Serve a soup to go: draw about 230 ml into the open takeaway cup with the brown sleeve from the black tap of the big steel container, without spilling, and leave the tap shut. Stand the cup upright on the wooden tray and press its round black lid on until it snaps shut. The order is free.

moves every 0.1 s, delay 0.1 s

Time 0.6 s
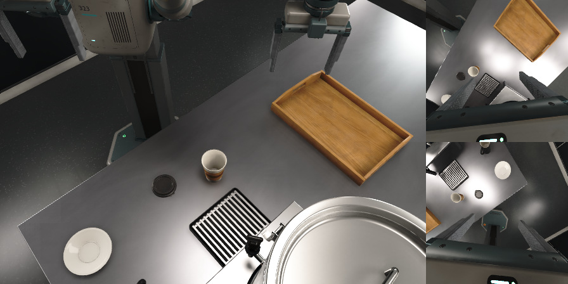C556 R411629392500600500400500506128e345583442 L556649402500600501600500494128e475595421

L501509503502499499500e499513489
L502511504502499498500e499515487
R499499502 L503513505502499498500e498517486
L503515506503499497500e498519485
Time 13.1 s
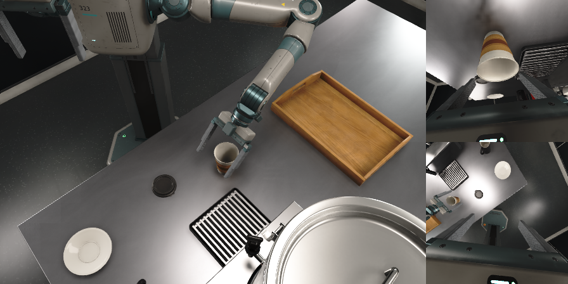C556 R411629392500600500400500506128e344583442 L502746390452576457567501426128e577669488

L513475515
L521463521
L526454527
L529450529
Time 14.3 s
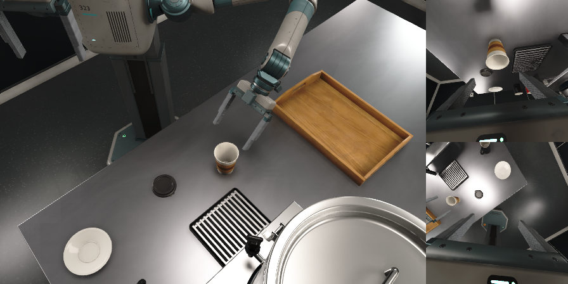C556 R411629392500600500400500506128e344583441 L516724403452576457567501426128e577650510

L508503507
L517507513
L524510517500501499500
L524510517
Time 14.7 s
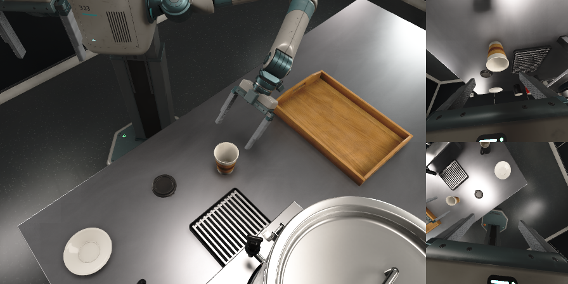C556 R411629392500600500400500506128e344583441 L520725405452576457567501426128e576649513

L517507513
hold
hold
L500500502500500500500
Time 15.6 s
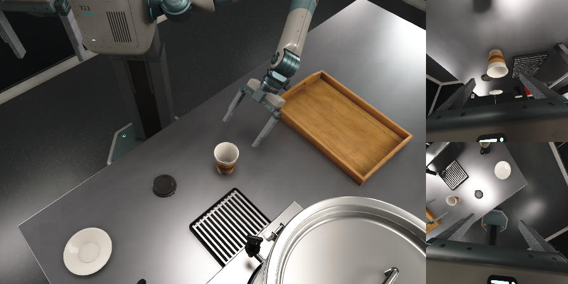C556 R411629392500600500400500506128e344583441 L524728408451576457566500425128e576648515

L480528484
L476536479500500500495
L475537478
L476535481
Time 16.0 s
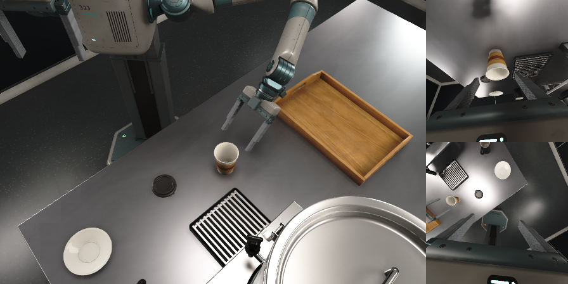C556 R411629392500600500400500506128e344583441 L519736404451576457566501425104e577654506

L480529485
L483523488
L489514492
L493507496499500500473
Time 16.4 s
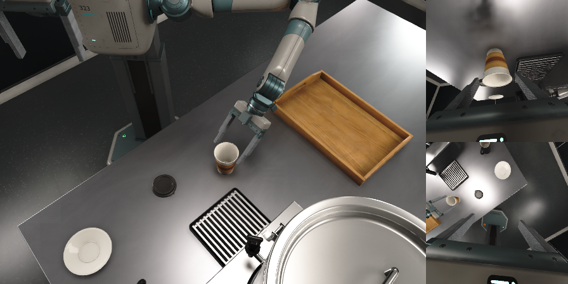C556 R411629392500600500400500506128e344583442 L513745398451576457566501425104e578660498

hold
L498500500500499500500
L499500501
hold
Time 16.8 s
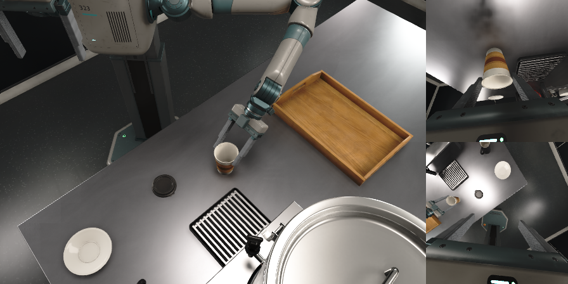C556 R411629392500600500400500506128e344583441 L512746397451576457567501426082e578661497

hold
hold
L499500501500500499495
hold
hold
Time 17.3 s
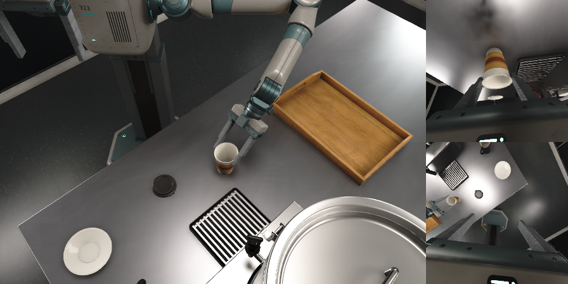C556 R411629392500600500400500506128e344583441 L512746397451576457567501426080e578661497

hold
hold
L498489497500500500505
L496476493
L492459485500499500500
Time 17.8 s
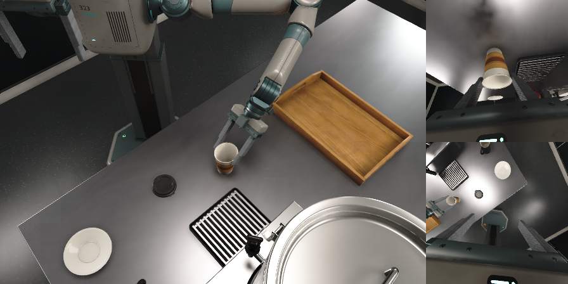C556 R411629392500600500400500506128e344583441 L512745397452576457567501426079e578661497

L489447478499498500500
L485444467499493500500
L482448456499488500500
L479457444499482500500
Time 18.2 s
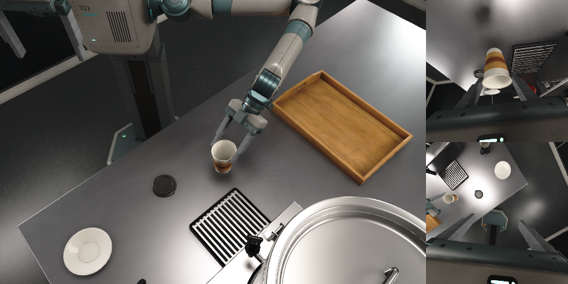C556 R411629392500600500400500506128e344583441 L509729388454576454571500429079e578663493

L478466435499478500500
L477472430498474500500
L476475429498473501500e479539424
L476476429497472501500
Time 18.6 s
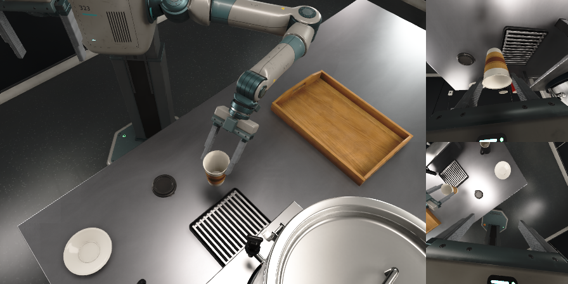C556 R411629392500600500400500506128e344583441 L502721368466576445585500448079e574675474

L476476430497472501500
L476476430498472500500
L476476431498472500500
L476476431498472500500
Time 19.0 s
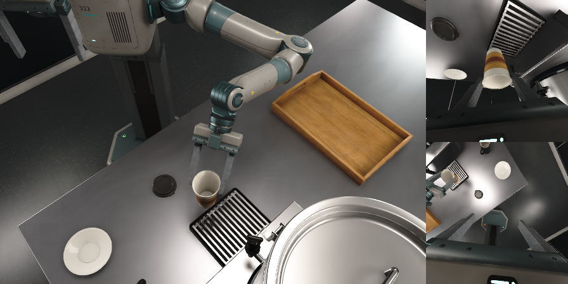C556 R411629392500600500400500506128e344583442 L495714346483575436597500474079e563684449

L476477432498472500500
L476478434498472500500
L477479437498474500500
L480482448499478499500
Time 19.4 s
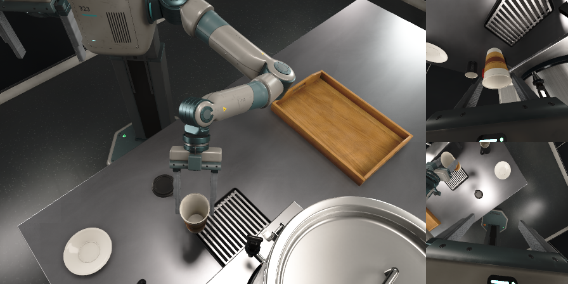C556 R411629392500600500400500506128e344583442 L488707325501574433600501503079e545686426

L485486460499483499500e453491458
L490491476499489499500
L495495488
hold
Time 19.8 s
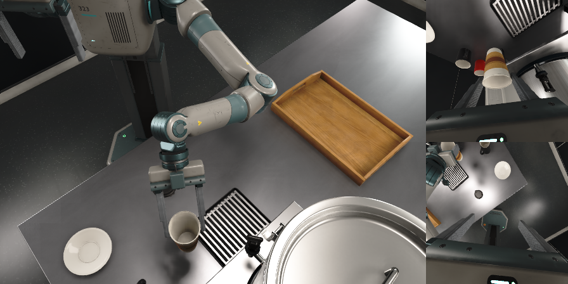C556 R411629392500600500400500506128e344583442 L484704315512573433598500518079e533684416

hold
hold
hold
L504503503503498504500
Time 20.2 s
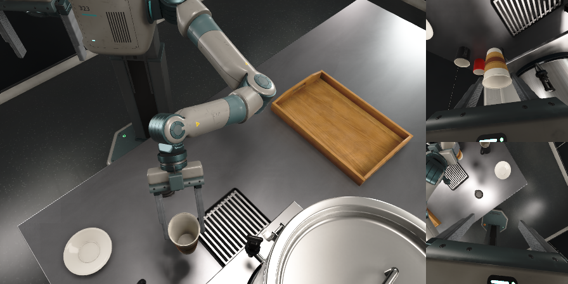C556 R411629392500600500400500506128e344583442 L484704314512573433598500518079e533683416

L511508506507496508500
L519514509511494512500
L524517512514492515500
L526519513515492517500
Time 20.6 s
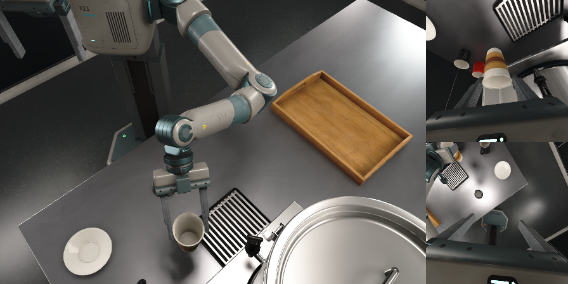C556 R411629392500600500400500506128e344583442 L489708316508580441597508524079e534684417

L526520514516491518500
L526520514516491518500
L525519514516491518500
L525518513516491518500
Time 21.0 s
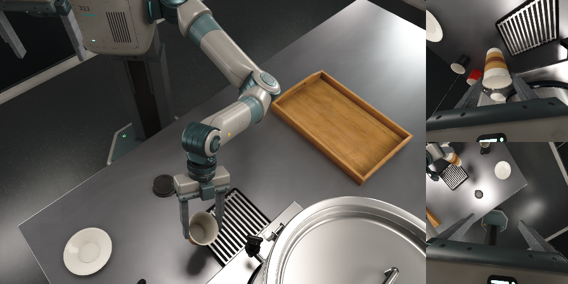C556 R411629392500600500400500506128e344583442 L497714320497589455591521535079e537685419

L526518513516491518500
L528518511516491518500
L529517506515492517500
L529512497513494514500
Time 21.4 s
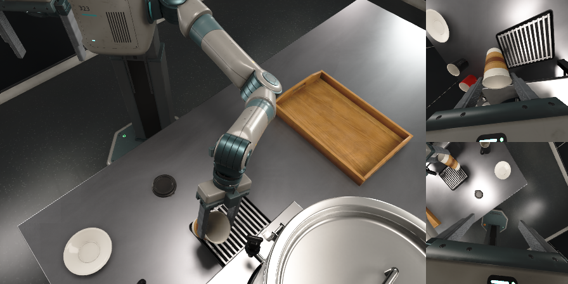C556 R411629392500600500400500506128e344583442 L506720323483594470583530548079e538686420

L528507487510496510500
L525502481507498506500
L522500480504499503500
L514499486
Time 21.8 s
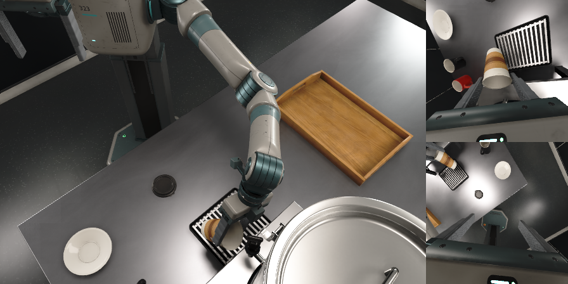C556 R411629392500600500400500506128e344583442 L514722318474594479578533553079e532681414

hold
hold
hold
hold
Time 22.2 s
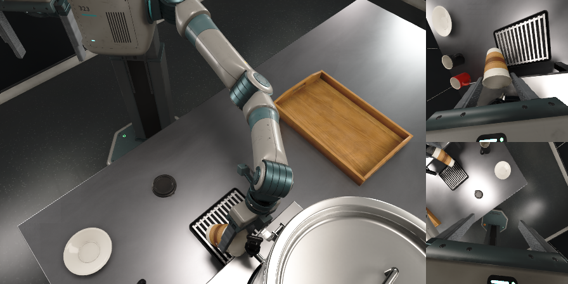C556 R411629392500600500400500506128e344583442 L516722315474594479578533554079e529679413

hold
hold
hold
hold
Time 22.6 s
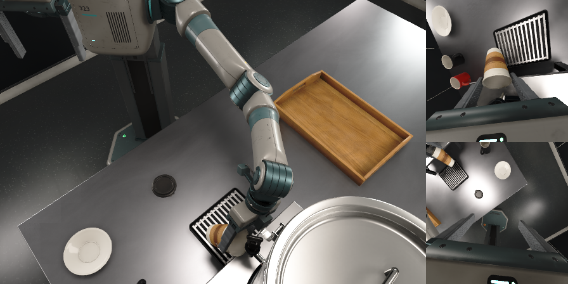C556 R411629392500600500400500506128e344583442 L516722315474594479578533554079e529679412

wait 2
L501498499501501500500
L504498496501502500500
L505497493501503500500
L506496493500503500500
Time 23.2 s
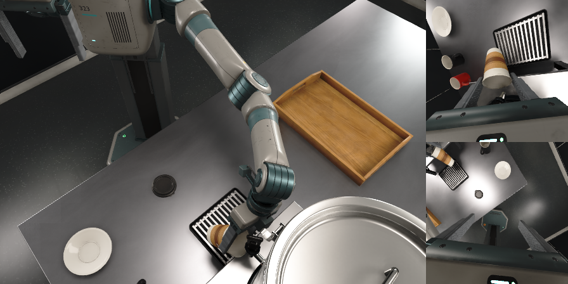C556 R411629392500600500400500506128e344583442 L517722314473594481578533553079e526677410

L506496494499503500500
L506494495498502500500
L505494496497502500500
L503493496496502501500
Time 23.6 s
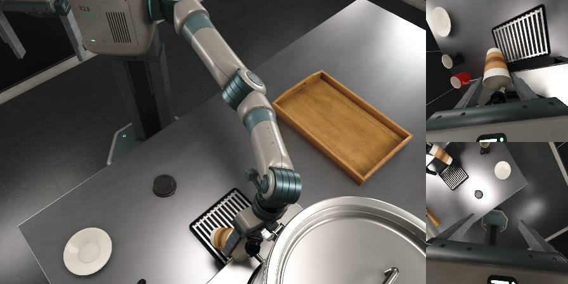C556 R411629392500600500400500506128e344583442 L520721312473594480580534550079e523673408

L503493497495502501500
L502494497495502501500
L502494498496502501500
L501494498496502501500
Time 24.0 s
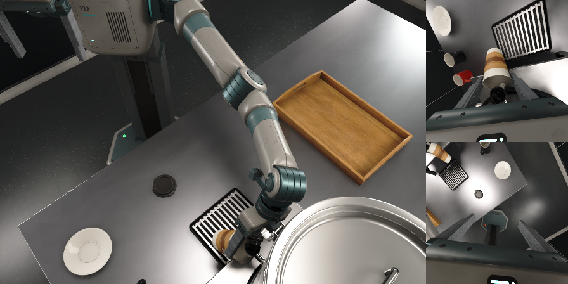C556 R411629392500600500400500506128e344583442 L521720310471593477581537546079e524673408

L502493498496502501500
L501494498495502501500
L502494499495502501500
L502494499
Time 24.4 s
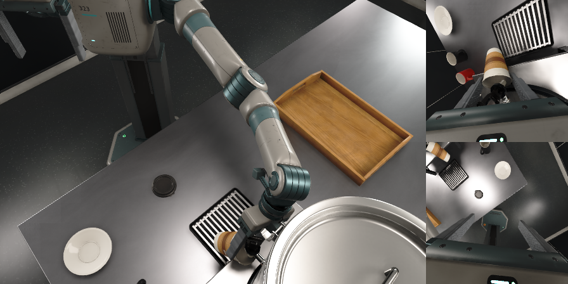C556 R411629392500600500400500506128e344583442 L522718308469591473581540543079e525673409

L501495500497501501500
hold
hold
hold
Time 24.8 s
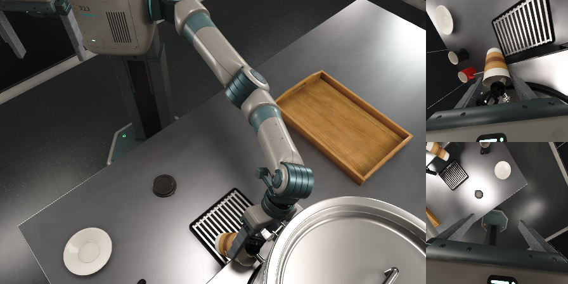C556 R411629392500600500400500506128e344583442 L522717308468590471581541541079e526673410

hold
hold
L499498503
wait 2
L498499504498504500490
L498500505496507501500
L498500506494511502500
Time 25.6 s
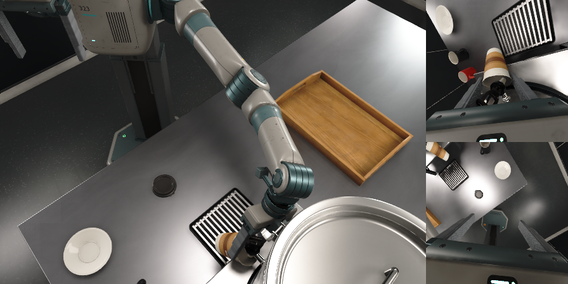C556 R411629392500600500400500506128e344583442 L522717308468590471582542540077e526673410

L498501506493512504504
L497501507493513505500
L497501507494513506500
L498501506494513505500
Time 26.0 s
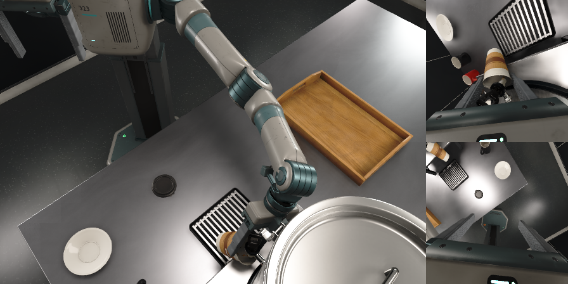C556 R411629392500600500400500506128e344583442 L522718309463588469585545527078e529676412

L498501506494512505500
L498501505495509504490
hold
hold
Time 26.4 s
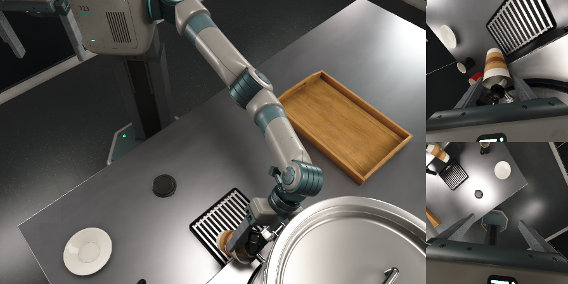C556 R411629392500600500400500506128e344583442 L522718310458585469586548514079e530677413

hold
hold
hold
hold
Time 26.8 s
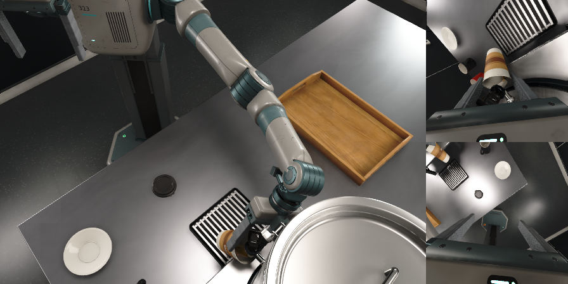C556 R411629392500600500400500506128e344583442 L522718310456584469586549512078e530677413

hold
hold
hold
hold
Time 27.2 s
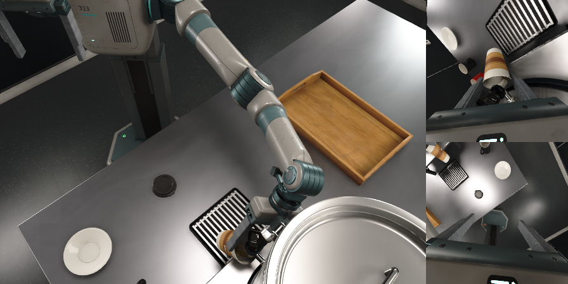C556 R411629392500600500400500506128e344583442 L522718310456584469586549512078e530677413

L500499504501500502504
hold
hold
hold
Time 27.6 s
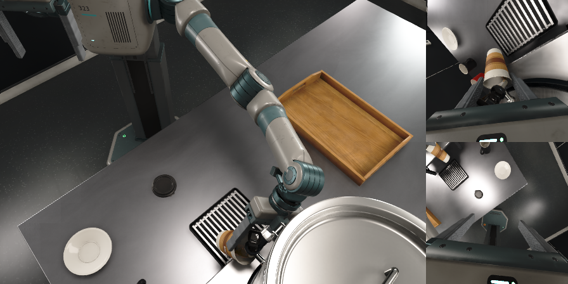C556 R411629392500600500400500506128e344583442 L521718310456584469586550512076e530677412

hold
hold
hold
hold
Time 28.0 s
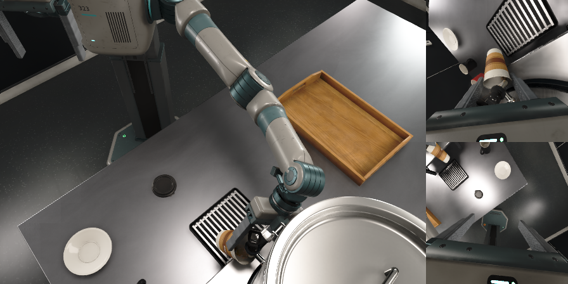C556 R411629392500600500400500506128e344583442 L521718310456584470586550512077e530677412

hold
hold
hold
hold
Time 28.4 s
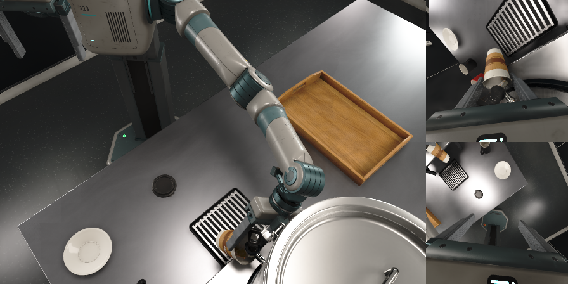C556 R411629392500600500400500506128e344583442 L521718310456584470586550512077e530677412

hold
hold
hold
hold
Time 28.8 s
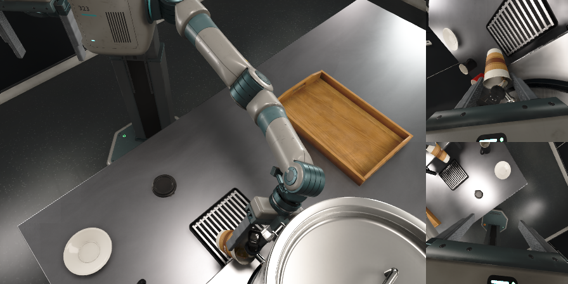C556 R411629392500600500400500506128e344583442 L521718310456584470586550512077e530677412

hold
hold
hold
hold
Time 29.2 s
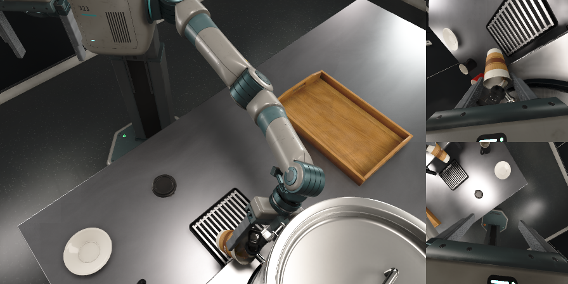C556 R411629392500600500400500506128e344583442 L521718310456584470586550512077e530677412

hold
hold
hold
hold
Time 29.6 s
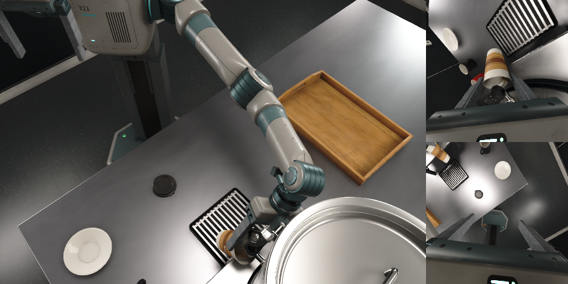C556 R411629392500600500400500506128e344583442 L521718310456584470586550512077e530677412

hold
hold
hold
hold
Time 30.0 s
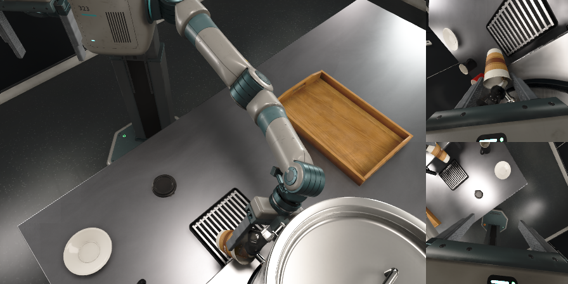C556 R411629392500600500400500506128e344583442 L521718310456584470586550512077e530677412

hold
hold
hold
hold
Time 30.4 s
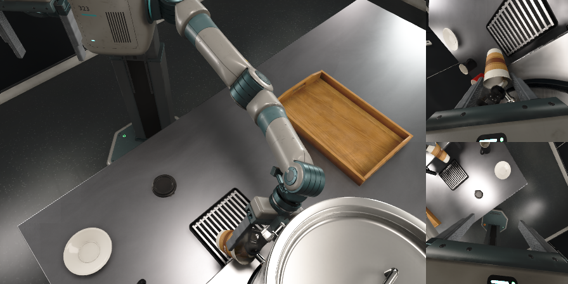C556 R411629392500600500400500506128e344583442 L521718310456584470586550512077e530677412

hold
hold
hold
hold
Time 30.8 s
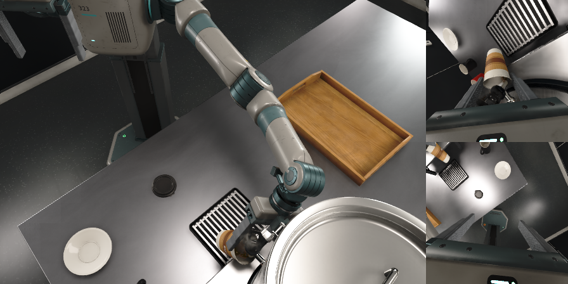C556 R411629392500600500400500506128e344583442 L521718310456584470586550512077e530677412

hold
hold
hold
hold
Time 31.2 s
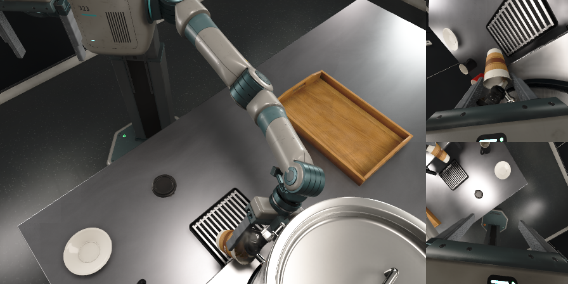C556 R411629392500600500400500506128e344583442 L521718310456584470586550512077e530677412

hold
hold
hold
hold
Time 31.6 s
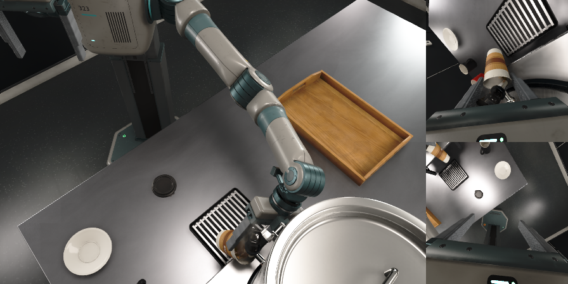C556 R411629392500600500400500506128e344583442 L521718310456584470586550512077e530677412

hold
hold
hold
hold
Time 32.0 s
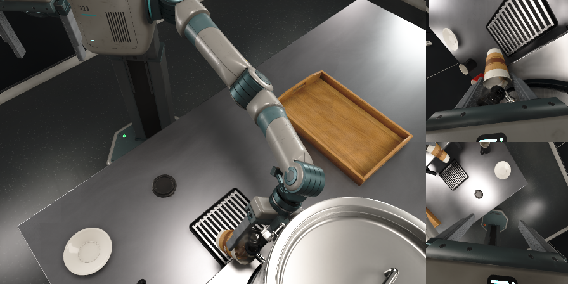C556 R411629392500600500400500506128e344583442 L521718310456584470586550512077e530677412

hold
hold
hold
hold
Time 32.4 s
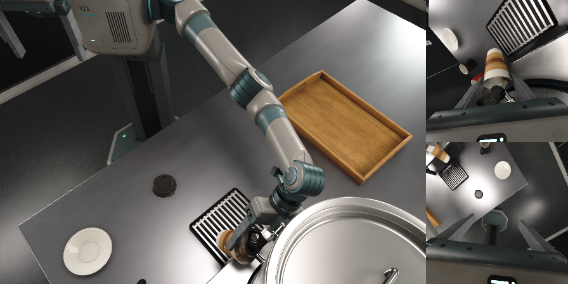C556 R411629392500600500400500506128e344583442 L521718310456584470586550512077e530677412

hold
hold
hold
hold
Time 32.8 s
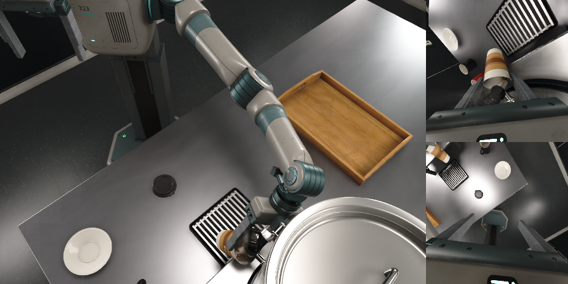C556 R411629392500600500400500506128e344583442 L521718310456584470586550512077e530677412

hold
hold
hold
hold
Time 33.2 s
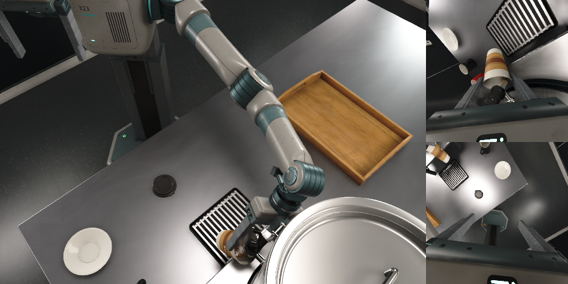C556 R411629392500600500400500506128e344583442 L521718310456584470586550512077e530677412

hold
hold
hold
hold
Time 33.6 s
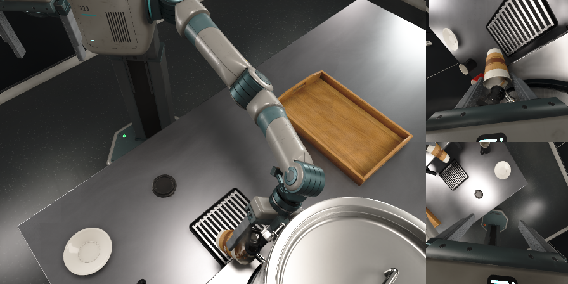C556 R411629392500600500400500506128e344583442 L521718310456584470586550512077e530677412

hold
hold
hold
hold
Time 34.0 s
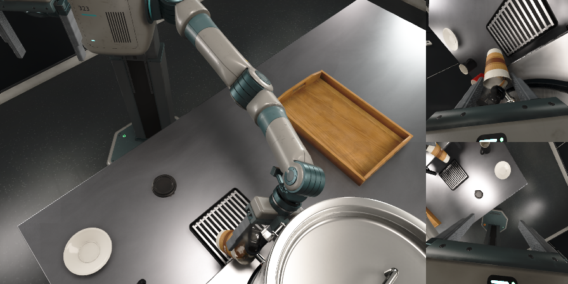C556 R411629392500600500400500506128e344583442 L521718310456584470586550512077e530677412

hold
hold
hold
hold
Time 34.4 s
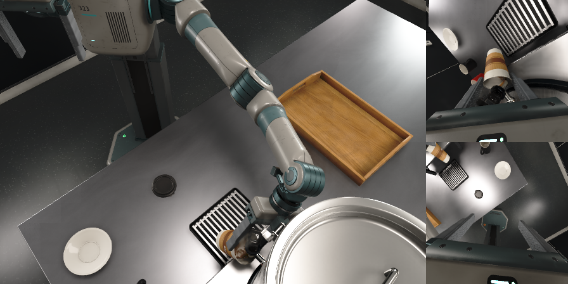C556 R411629392500600500400500506128e344583442 L521718310456584470586550512077e530677412

hold
hold
hold
hold
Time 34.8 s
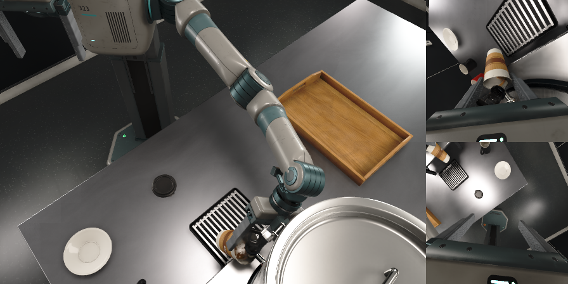C556 R411629392500600500400500506128e344583442 L521718310456584470586550512077e530677412

hold
hold
hold
hold
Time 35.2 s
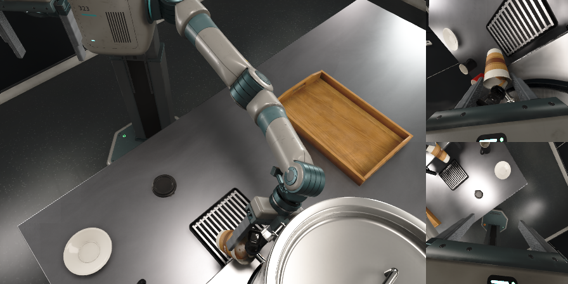C556 R411629392500600500400500506128e344583442 L521718310456584470586550512077e530677412

hold
hold
hold
hold
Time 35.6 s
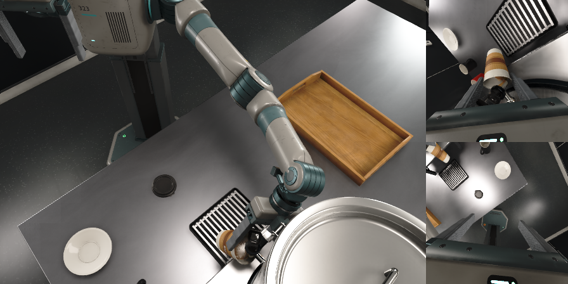C556 R411629392500600500400500506128e344583442 L521718310456584470586550512077e530677412

hold
L500498502500499501500
L501498501502495500500
L501497499505490499500
